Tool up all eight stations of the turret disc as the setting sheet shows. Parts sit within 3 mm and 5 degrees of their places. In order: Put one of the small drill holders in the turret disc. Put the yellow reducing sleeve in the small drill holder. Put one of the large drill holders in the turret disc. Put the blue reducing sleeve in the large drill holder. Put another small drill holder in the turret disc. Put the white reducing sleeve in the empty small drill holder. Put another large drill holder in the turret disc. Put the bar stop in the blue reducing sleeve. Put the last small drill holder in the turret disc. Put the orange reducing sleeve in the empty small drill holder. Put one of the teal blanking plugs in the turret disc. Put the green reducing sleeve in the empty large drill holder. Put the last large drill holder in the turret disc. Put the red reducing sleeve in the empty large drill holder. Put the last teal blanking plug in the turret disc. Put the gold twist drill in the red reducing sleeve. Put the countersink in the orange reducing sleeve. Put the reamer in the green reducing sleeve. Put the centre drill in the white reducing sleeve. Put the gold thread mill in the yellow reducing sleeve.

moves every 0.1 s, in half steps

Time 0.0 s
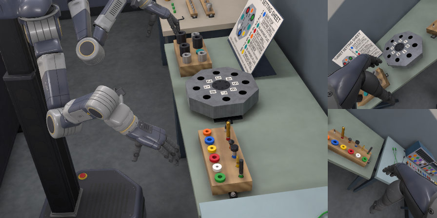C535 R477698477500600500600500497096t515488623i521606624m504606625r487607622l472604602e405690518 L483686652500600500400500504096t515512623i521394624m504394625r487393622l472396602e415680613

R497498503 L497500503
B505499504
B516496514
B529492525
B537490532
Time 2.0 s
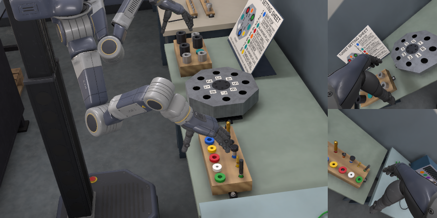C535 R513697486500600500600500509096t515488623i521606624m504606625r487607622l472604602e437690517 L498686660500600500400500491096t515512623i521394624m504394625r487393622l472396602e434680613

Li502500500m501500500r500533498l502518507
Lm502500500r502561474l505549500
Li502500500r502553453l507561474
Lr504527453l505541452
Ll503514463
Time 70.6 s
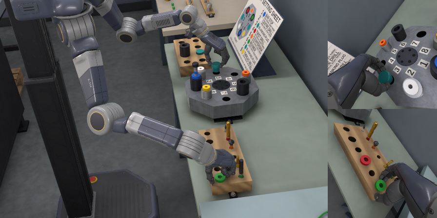C535 R524741499500600500581500558041t515519625i523575625m506575625r490541566l479539560e438690518 L537724650500600500406500533032t516477624i523430625m506430625r490457556l478458551e443695686

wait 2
Rm501501500
hold
L497500500t502462485
L497506500
L497510500
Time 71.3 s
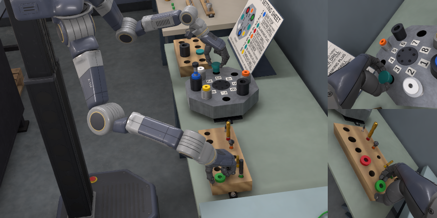C535 R524741499500600500581500558042t515519625i523575625m507575625r490541566l479539560e438690518 L537725650500600500406500533032t515477624i523430625m505430625r490457556l478458551e442695686

L497510500
L497510500
L497510503
L497510503
L497512503
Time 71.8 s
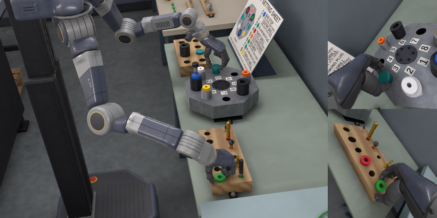C535 R524741499500600500581500558042t515519625i523575625m507575625r490541566l479539560e438690518 L537727650500600500406500534032t515477624i523430625m505430625r490457556l478458551e441695685

L497516500
R500498503 L497518500
L496520502
L496522502
L497524503
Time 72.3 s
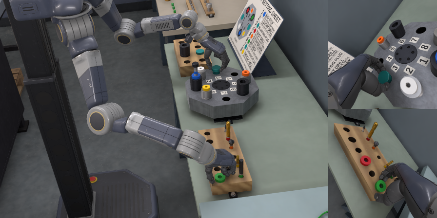C535 R524741499500600500581500558042t515519625i523575625m507575625r490541566l479539560e439690518 L537729650501600500406501533032t515477624i523430625m505430625r490457556l478458551e441696685

L496526502
L499498501500500500500
hold
L499496501500500500500
hold
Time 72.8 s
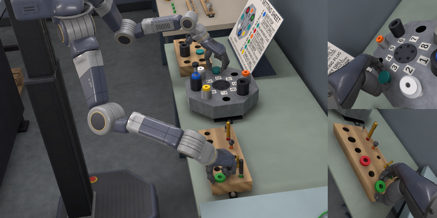C535 R525741499500600500581500558042t515519625i523575625m507575625r490541566l479539560e439690518 L537730650500600500406500534032t515477624i523430625m505430625r490457556l478458551e441696685

hold
Rm500499500
Lt502471490i499514496m500515495
L496494502500500500500t500490498i500505499m500505499
L496492502t500501500i500499500m500499500
L497490503t500502500i499498500m500498500
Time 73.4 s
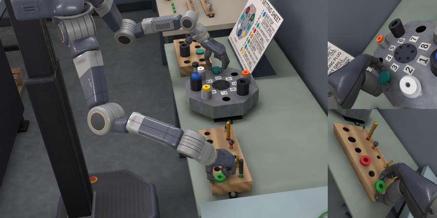C535 R525741499500600500581500558041t515519625i523575625m507575625r490541566l479539560e438690518 L537730650500600500406500534035t515479624i524428625m505428626r490457556l478458551e441696685

L497484503t500503500i499497500m500498500
L497478503t500504500i500497500m500497500
L496478502t500505500i500495500m500496499r500502504l500502503
L496486502t500503500i501498500m501498499r500501503l501503505
Lt500501500r500502506l501502506
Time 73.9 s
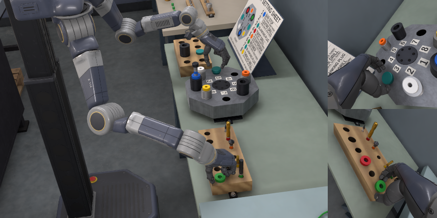C535 R524741499500600500581500558041t515519625i523575625m507575625r490541566l479539560e438690518 L536725650500600500406500533045t515484624i524423625m506424625r490459559l478460554e442695685

L499498501t500499500r500501504
Ll500500504
Rt500505500i500496500m500496500 Lt500495500i500504500m500504500r500500504
R500500500m500495500 L499502501t500488500i500512500m500512500
R501502499t500502500i500495500m500495500 Lt500488500m500512500
